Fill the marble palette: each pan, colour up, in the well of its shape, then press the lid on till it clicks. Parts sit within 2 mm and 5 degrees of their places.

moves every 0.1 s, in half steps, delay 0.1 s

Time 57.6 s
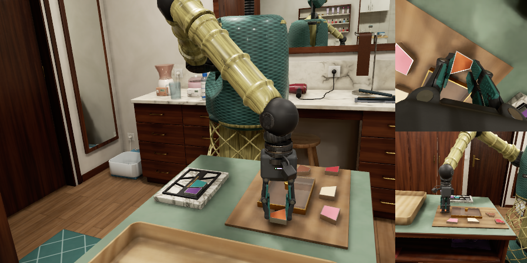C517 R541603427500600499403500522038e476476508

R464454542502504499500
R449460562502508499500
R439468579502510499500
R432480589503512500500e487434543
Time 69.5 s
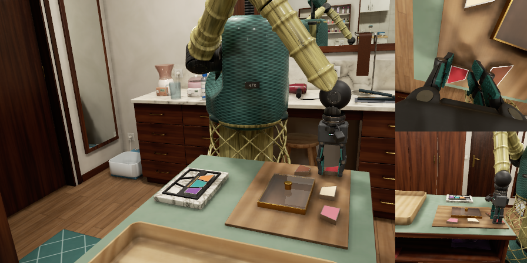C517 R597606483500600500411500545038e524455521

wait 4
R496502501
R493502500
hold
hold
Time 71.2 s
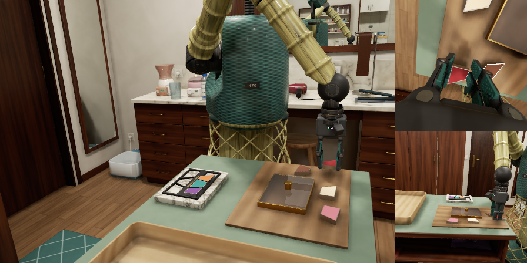C517 R596600483500600500408500540038e520451523

R451448505500452500500e460490500
R440454508501444502500e449496496
R432464507501438502500
R428474507503432500500
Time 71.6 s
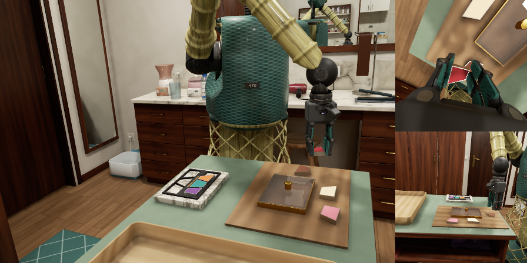C517 R586589485500600499400500507038e503447524

R426484509503430500500e440518488
R425490507500430500500e445522487
R426496506500428500500e449524489
R428498507500428500500e454526490
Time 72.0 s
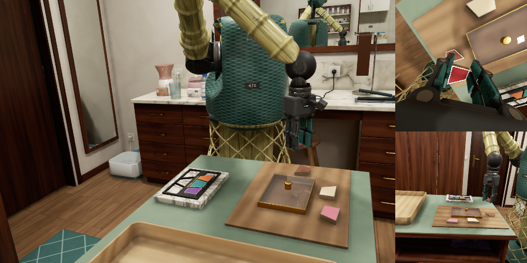C517 R569584487500600500413500450038e475449524

R429502509501430502500e457528490
R429502506500428500500e461526492
R430502508500428500500e461526495
R430502508500430500500e464526495
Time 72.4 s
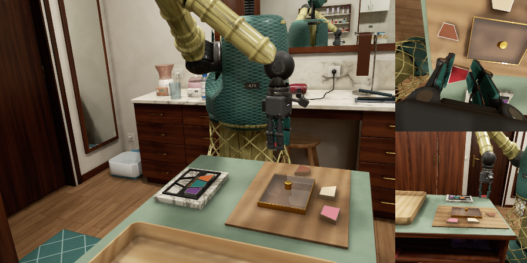C517 R556584488500600500446500416038e459454524

R429504509501428502500e466524498
R429502506501428502500e467524500
R429504506500428500500e467522503
R426506506500428500500e466520505
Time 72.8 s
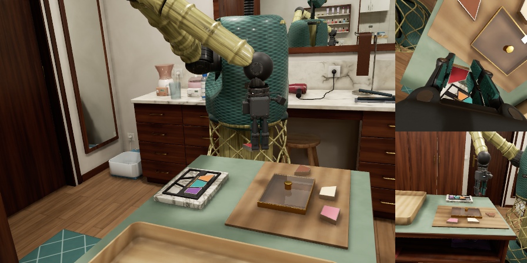C517 R539583491500600500503500400038e436463530

R426510506501430502500e465522507
R427512503501430502500e463522511
R430518503501432502500e467520513
R434526503501434502500e467518515
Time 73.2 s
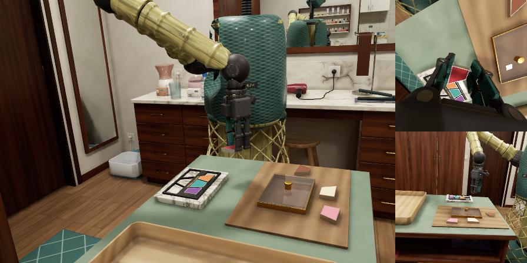C517 R524584493501600500548500412038e424469534

R443534498501440502500e467520515
R455540494501448502500
R471544492500460503500
R478540497500472503500
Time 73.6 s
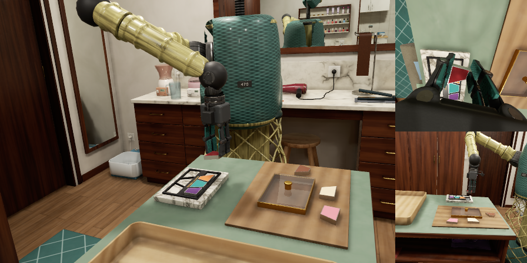C517 R509590495501600500581499441038e416477536

R480532503500482500500
R480528503500488500500
R484520502
R493512500
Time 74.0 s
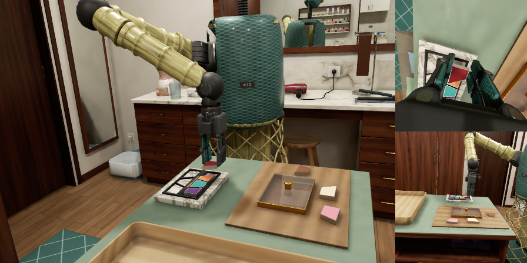C517 R505597495499600500590501456038e413481537

R502508496500500500500e490494513
hold
R499506496
R497506500
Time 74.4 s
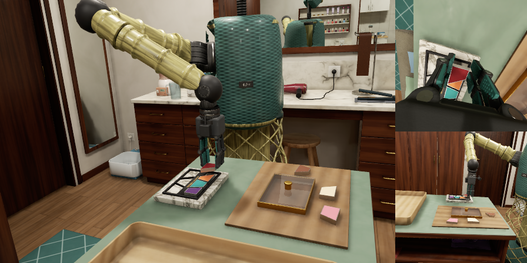C517 R505598495500600500590500456038e413482536

hold
R500506497
R500506497
hold
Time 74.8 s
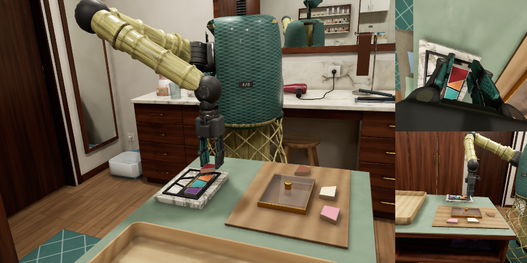C517 R505599495500600500590500456038e413482536

hold
hold
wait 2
R502504496
hold
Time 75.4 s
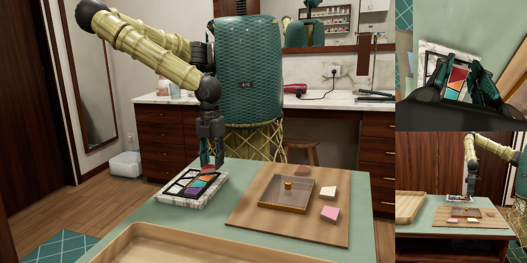C517 R505599495500600500590500456038e413482536

hold
R500502497
hold
hold
R500506497
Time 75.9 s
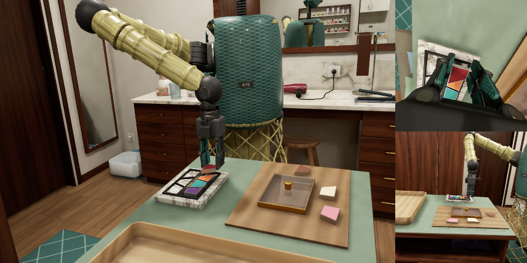C517 R506599495500600500590500456038e413482536

R499510498500498500500
R499514498
R499514498
R500514497
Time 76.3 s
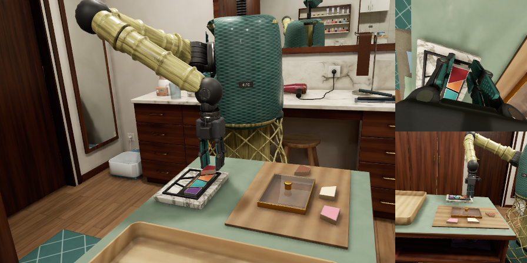C517 R505600495500600500590500456038e413483535

R500514497
R500512497
R500510497
R500508497
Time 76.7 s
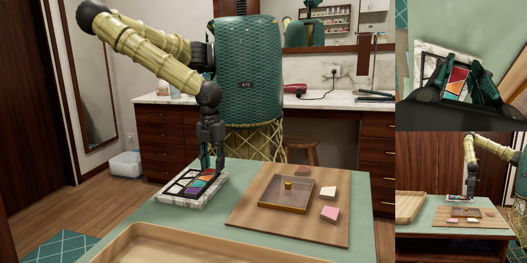C517 R505603495500600500590500456038e414484534

R500508497
hold
hold
hold
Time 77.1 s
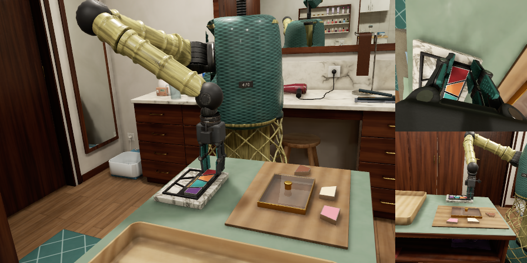C517 R506604495500600500590500456038e414484534

R499504498500500500512
hold
hold
R500502497
hold
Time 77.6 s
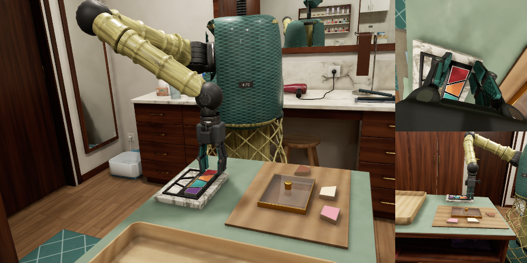C517 R505604495500600500590500456050e414484534

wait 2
R500498497
R500492497
R504478495502502499500e485478524
R510464493502504499503e488472524
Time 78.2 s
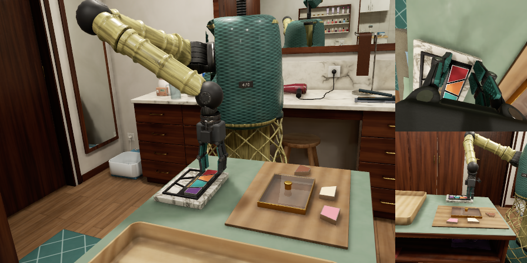C517 R506603495500600500590500456050e414483534

R522450483500510500500e503458518
R539444475500516500509e522450509
R562446463500522500500e544450492
R578454453500530500507e559454478
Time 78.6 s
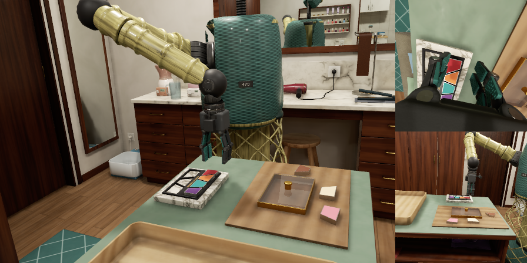C517 R511592492500600500587500450059e417478535

R592470445500536500500e578458463
R601482441500540500507e593462457
R606492437500544500500e600470456
R607498436500546500500e602474460
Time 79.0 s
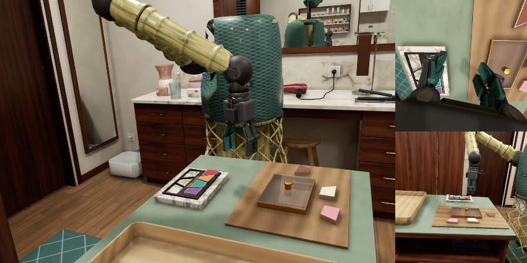C517 R533584480500600500568500427074e440473521

R608502438499546498500e606478464
R608504438499546498500e605480470
R607508436499544498500e605484473
R606510437499542498503e603488477
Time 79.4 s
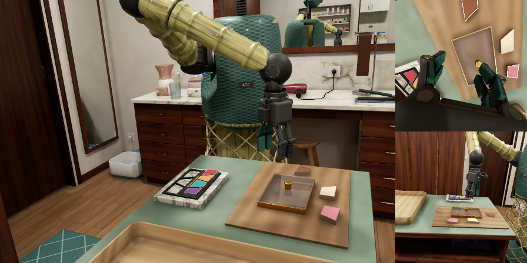C517 R553583469500600501543501410074e459473513

R596516442497538500500e598494480
R587520446497534500500e592500485
R572526455498528497500e580502489
R553532467498522497500e570508489
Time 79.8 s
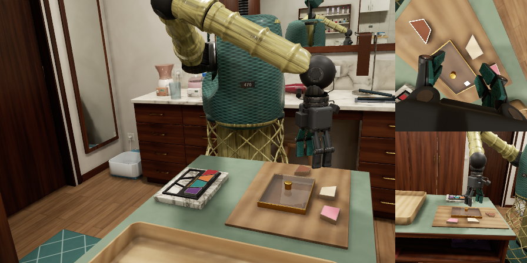C517 R576586456499600501515501401077e481478506

R528532481498516497500e558512491
R508528497498510497500e553518490
R491520504e551520491
R494522499498502497500e551520491
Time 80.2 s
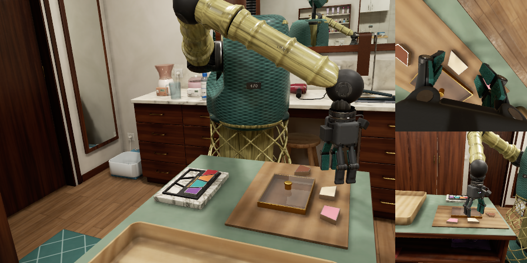C517 R587595450499600501502501400077e488481504

R502524496e550520490
R504520492e547514492
Re542508496
hold
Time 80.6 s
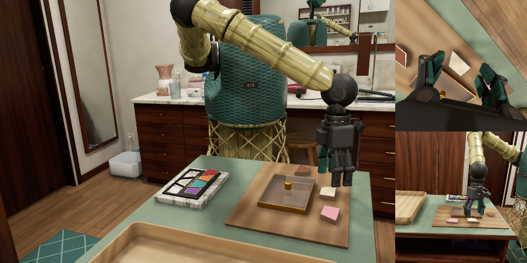C517 R586597450500600500501500400077e490483503

hold
hold
R491498502
hold
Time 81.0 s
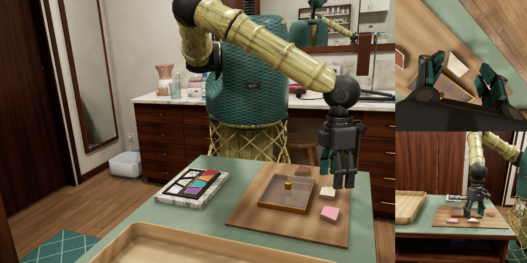C517 R587598450500600500501500400077e489483504

R499506498
hold
hold
hold
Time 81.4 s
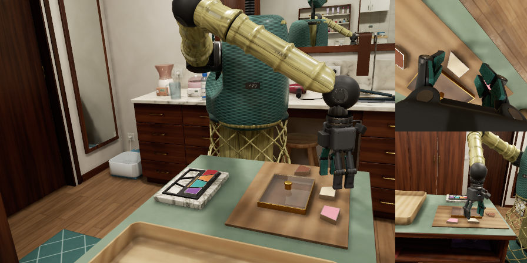C517 R587598450500600500501500400077e488483504

hold
hold
R496502501500498500497
R493500500500494500492
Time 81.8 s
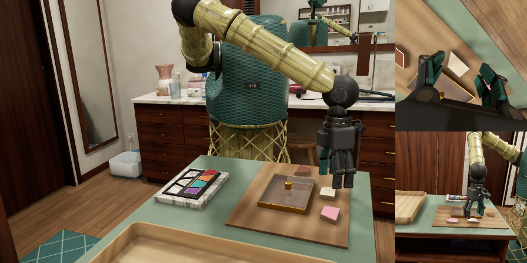C517 R587598450500600500501500400077e488483504

R491498502500484500500
R491496502500472500489
R491498502500460500500e527518492
R490500503500450500491e527524489
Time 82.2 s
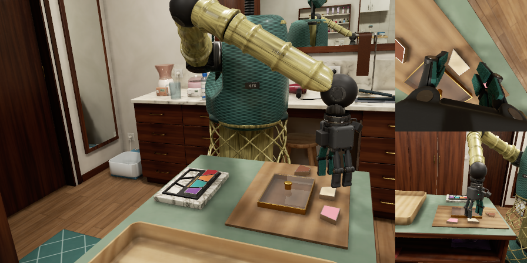C517 R586597451500600500513500401058e487483504

R491502502500442500500e529528488
R491504502500438500500e529528488
R491504502500436500497e530528487
R492504503500436500500e529526488
